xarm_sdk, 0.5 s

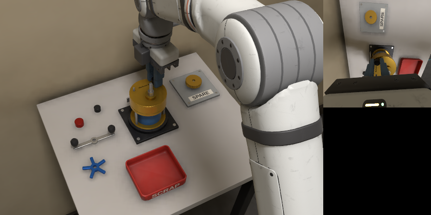R 649 -56 119, 0 -1 -100, -99 -16 0, 16. Camera 92 220 763, 56 -30 -77, -44 -90 3
arm.set_servo_cartesian([648.7, -56.1, 118.7, 179.8, -0.4, -80.7])
arm.set_gripper_position(122)

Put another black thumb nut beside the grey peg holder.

arm.set_servo_cartesian([648.9, -56.3, 118.6, 179.8, -0.2, -14.6])
arm.set_gripper_position(0)
